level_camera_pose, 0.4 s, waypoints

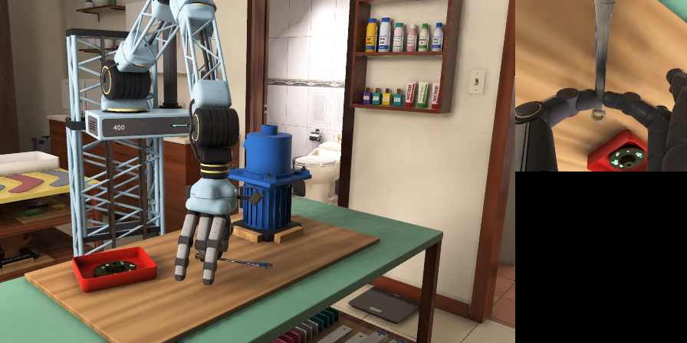R -84 389 946, 0 100 -5, -31 -5 -95, 4, tips 0 -16 158, 30 96 176, 0 11 160, -30 95 176. Base. Camera 1240, 0 21 98, 100 -2 0
R479597487500600495469495405004t500500500i500500500m500500500r500500500 B500500500

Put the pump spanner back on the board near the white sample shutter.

R478596467504600492512491401000t500506496m500490495
